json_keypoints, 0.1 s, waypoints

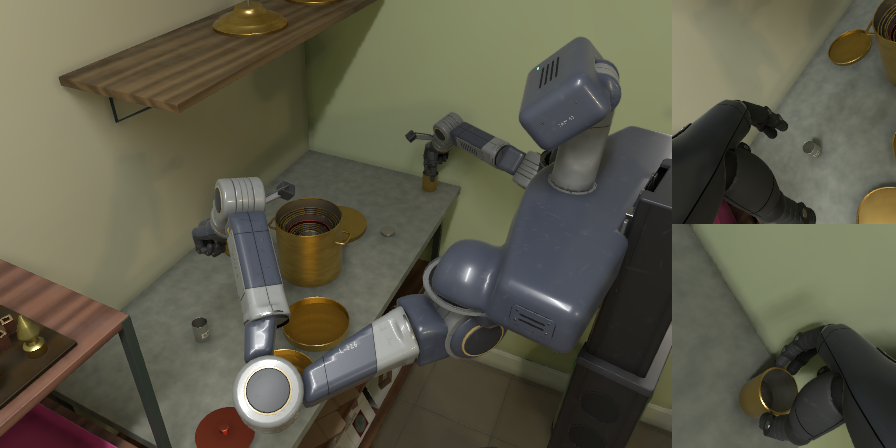R 593 -606 62, 0 1 -100, 64 -77 0, 51, tips 15 14 125, 24 80 126, 6 80 125, -10 40 66, -21 39 60. L 539 264 289, 0 0 -100, -97 25 0, 87, tips 15 4 125, 24 -98 126, 6 -98 125, -10 -40 66, -21 -39 60. Base. Camera -144 781 970, 51 -63 -58, -78 -62 -1
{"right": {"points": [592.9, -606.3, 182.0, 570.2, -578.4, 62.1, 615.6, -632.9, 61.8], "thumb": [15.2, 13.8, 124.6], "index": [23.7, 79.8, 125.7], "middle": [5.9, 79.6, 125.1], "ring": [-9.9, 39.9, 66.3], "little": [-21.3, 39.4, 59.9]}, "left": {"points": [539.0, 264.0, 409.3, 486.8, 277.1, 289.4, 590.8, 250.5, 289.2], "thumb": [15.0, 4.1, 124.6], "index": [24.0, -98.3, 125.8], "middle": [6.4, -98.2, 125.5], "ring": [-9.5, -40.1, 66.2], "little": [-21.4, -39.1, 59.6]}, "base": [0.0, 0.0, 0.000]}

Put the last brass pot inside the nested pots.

{"right": {"points": [593.3, -604.2, 181.7, 573.5, -582.2, 61.6, 612.4, -628.2, 61.8], "thumb": [15.2, 17.2, 124.6], "index": [23.7, 76.3, 125.6], "middle": [5.9, 75.1, 125.1], "ring": [-10.0, 40.0, 65.8], "little": [-21.4, 39.7, 59.1]}, "left": {"points": [538.7, 263.6, 409.1, 486.8, 277.1, 288.9, 591.7, 250.3, 289.3], "thumb": [15.1, 5.0, 125.0], "index": [24.1, -98.3, 125.8], "middle": [6.3, -98.4, 125.5], "ring": [-9.6, -40.4, 65.6], "little": [-21.1, -39.2, 58.9]}, "base": [0.0, 0.2, 0.001]}
